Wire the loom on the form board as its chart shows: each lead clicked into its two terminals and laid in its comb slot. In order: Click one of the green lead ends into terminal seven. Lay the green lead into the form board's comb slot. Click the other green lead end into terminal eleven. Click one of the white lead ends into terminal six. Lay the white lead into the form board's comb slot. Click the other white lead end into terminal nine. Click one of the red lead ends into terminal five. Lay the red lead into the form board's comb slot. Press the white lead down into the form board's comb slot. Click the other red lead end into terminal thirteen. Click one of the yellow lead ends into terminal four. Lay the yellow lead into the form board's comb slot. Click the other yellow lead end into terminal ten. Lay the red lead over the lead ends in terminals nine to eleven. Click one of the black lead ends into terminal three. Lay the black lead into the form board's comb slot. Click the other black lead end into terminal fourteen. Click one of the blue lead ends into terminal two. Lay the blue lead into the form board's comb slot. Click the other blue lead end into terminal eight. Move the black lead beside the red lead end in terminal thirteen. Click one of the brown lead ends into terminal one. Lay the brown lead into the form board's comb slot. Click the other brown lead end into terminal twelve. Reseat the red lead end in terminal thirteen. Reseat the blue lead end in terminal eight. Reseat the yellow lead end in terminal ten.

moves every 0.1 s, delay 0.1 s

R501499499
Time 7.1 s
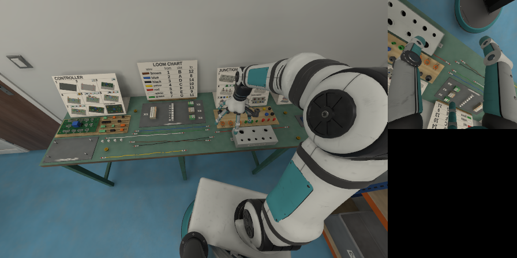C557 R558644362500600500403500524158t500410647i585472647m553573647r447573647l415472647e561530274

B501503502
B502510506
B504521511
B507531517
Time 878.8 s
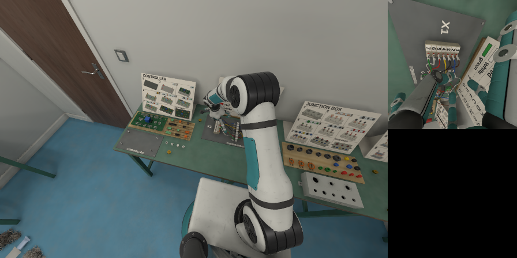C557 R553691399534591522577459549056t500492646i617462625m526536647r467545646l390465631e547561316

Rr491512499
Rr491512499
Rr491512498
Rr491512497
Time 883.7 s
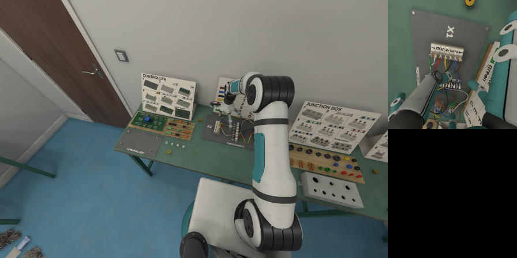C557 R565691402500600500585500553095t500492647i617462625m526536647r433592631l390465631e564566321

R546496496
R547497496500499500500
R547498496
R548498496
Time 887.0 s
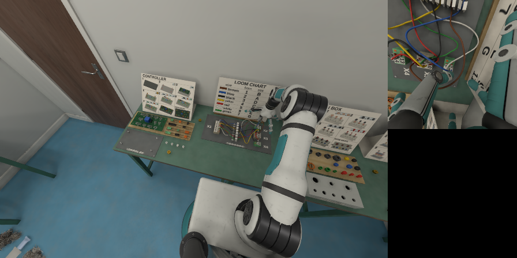C557 R628702401500600500583500556095t500492647i617462625m526536647r433592631l390465631e595583322

R501505499
R501505499
R500506499
R500506499
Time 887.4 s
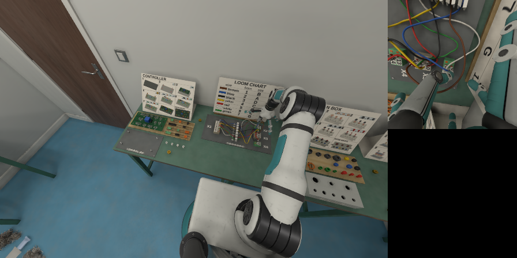C557 R629704401500600500583500556095t500492647i617462625m526536647r433592631l390465631e595584323

R500505499
R500505498
R500505498
R500505498
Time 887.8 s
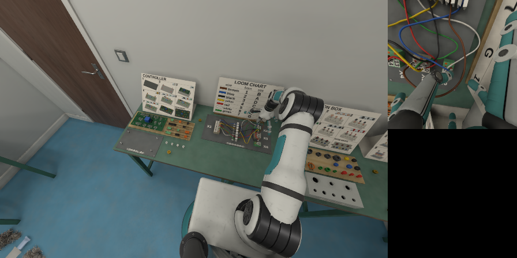C557 R628706401500600500583500556095t500492647i617462625m526536647r433592631l390465631e595585324

hold
hold
hold
R500500498
R500497498
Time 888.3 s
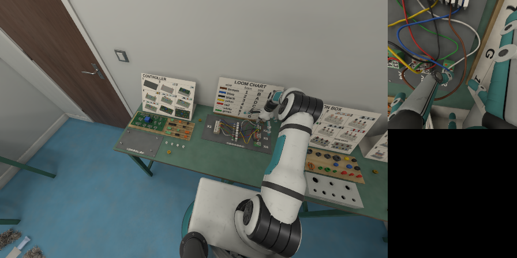C557 R628707401500600500583500556095t500492646i617462625m526536647r433592631l390465631e595585324

R500495498
R500494498
R500491498
R501489499
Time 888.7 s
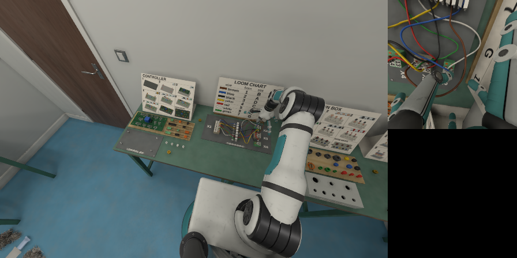C557 R628704400500600500583500556095t500492647i617462625m526536647r433592631l390465631e595583323

R501488499
R502488498
hold
R501497499
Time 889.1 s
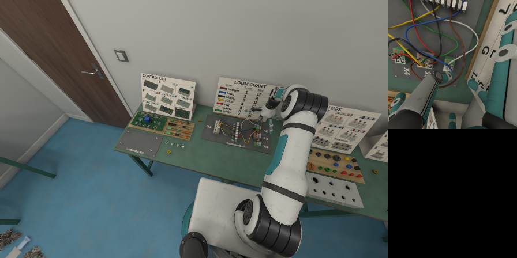C557 R628700400500600500583500556095t500492647i617462625m526536647r433592631l390465631e595581322

hold
hold
Rt500492500m494493500r504495506
Ri492503508r506492507
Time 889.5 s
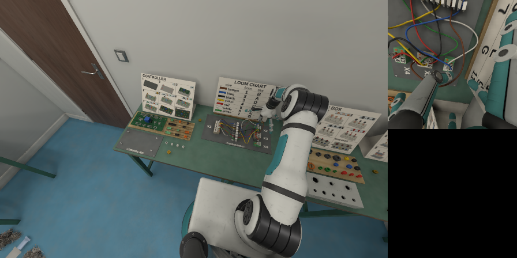C557 R628700400500600500583500556095t500490647i617462625m525535647r433592632l390465631e595581322

Rt500492500i488504511m495493500r508489509
Rt500493500i488504511r508489508
Ri488504510r508488507
Rr509488507
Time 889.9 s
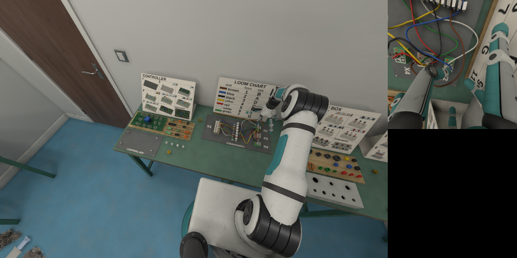C557 R628700400500600500583500556085t500480647i602467638m520528647r443579642l390465631e595581322

Ri493502505r509488506
Ri493502504r509488505
Rr509488504
Rr509487503
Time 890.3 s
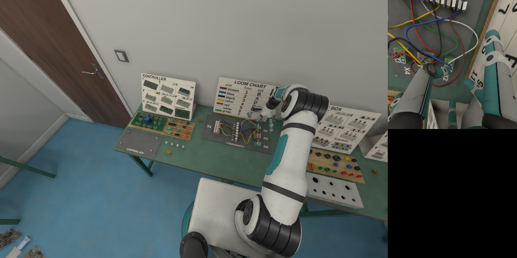C557 R628700400500600500583500556073t500479647i593470644m520528647r454564649l390465631e595581322

Ri496501502r509487503
Ri496501502r509487502
Rr509487501
Ri497501501r509487500
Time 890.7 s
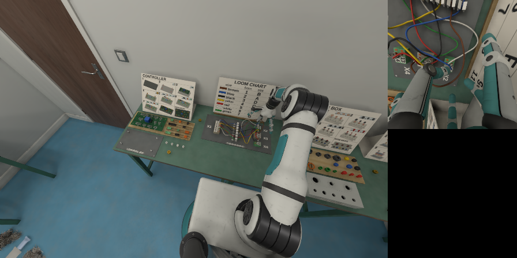C557 R628700400500600500583500556061t500479647i589471646m520528647r465548652l390465631e595581322

Rr509488499
Ri498501500r508490499
Ri497501501r506492498
Ri496502501r504494498
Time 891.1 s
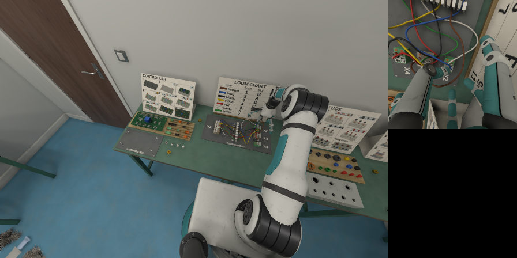C557 R628700400500600500583500556050t500479647i586472647m520528647r475535651l390465631e595581322

Ri495502501r503496498
Rr503496498
Ri495501501r503496498
Ri495502501r502497498
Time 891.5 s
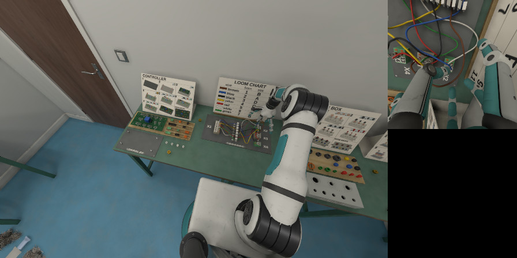C557 R628700400500600500583500556045t500479647i580474648m520528647r478530648l390465631e595581322

Ri495502501
R500499499500502500500i495502500
R499499500500507500500i496501500
R499499501500512500500i496501500
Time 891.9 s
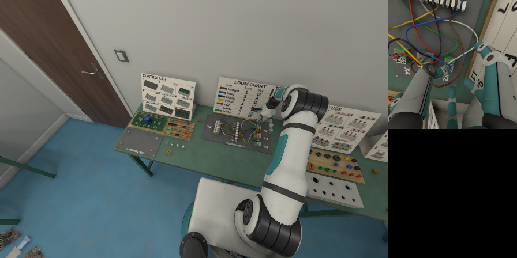C557 R628700401500600500587500550044t500479647i573476649m520528647r480528647l390465631e595581322

R499499501500515500500i495501500
R499498501500516500500i495501500
R499498501500516500500i495502500
R499498501500514500500i496502499
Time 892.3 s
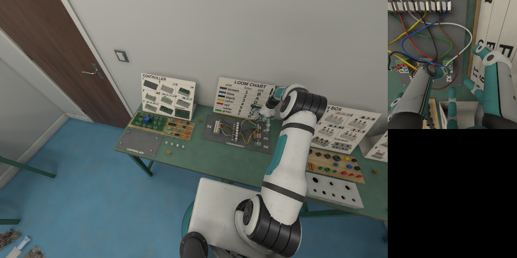C557 R628700401500600500595500531044t500479647i568478649m520528647r480528647l390465631e594582322

R499499500500509500500i496502499
Ri496501499
Ri495501499
Ri495501499
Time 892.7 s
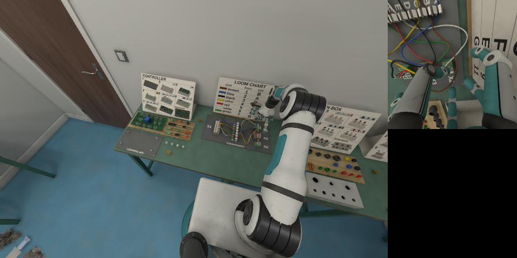C557 R628700402500600500597500523044t500479647i562480647m520528647r480528647l390465631e594582322

R501500499i496501499
R501504500
R501509500
R501510500
R501509500
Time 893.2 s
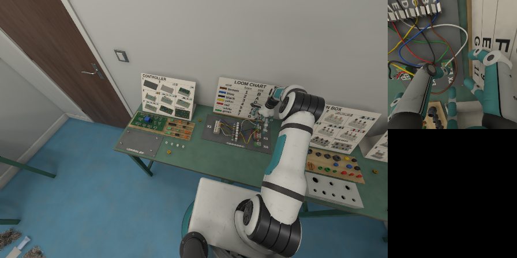C557 R628703402500600499597500523044t500479647i559481647m520528647r480528647l390465631e595585323

R500508499
R499508497
R499507496
R499505495
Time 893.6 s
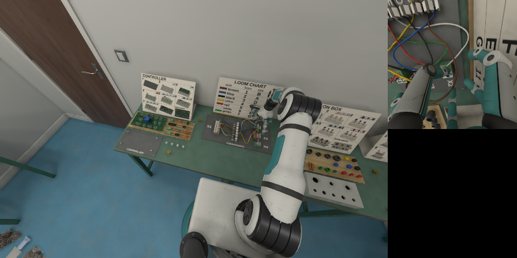C557 R628707402500600500597500523044t500479647i559481647m520528647r480528647l390465631e595587324

R499504494
R499503494
R500504496
R500504497
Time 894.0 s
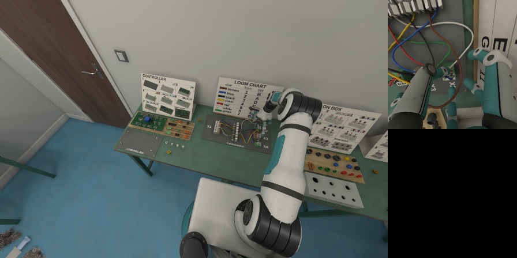C557 R627709400500600500597500523044t500479647i559481647m520528647r480528647l390465631e595586324

hold
hold
R500499499
hold
Rt500509500m496494500r504494500
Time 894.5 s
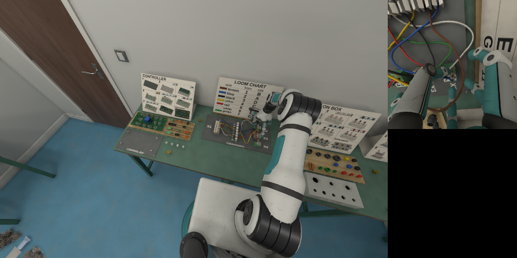C557 R627710400500600500597500523043t500480647i559481647m520528647r480528647l390465631e595587324

Rt500510500m496495501r504495501
Rt500511498m496495501r504495501
Rt500512496m496495501r504495501
Rm496495500r504495500
